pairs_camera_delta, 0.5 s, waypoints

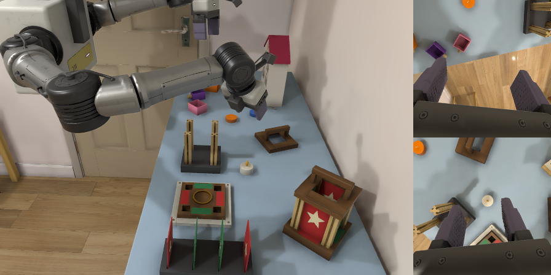R 115 -76 834, 32 48 82, 78 36 -52, 53. L 2 -342 1047, 4 90 43, -40 41 -82, 94. Base. Camera 617, 1 -83 -55

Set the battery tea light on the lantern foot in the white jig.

R: position x=+8 y=+117 z=+94 rotation rx=-0.7 ry=+0.2 rz=+0.4 grip=+1 | L: position x=+0 y=+0 z=+0 | base forward=+0 left=+0 turn_left=+0.0
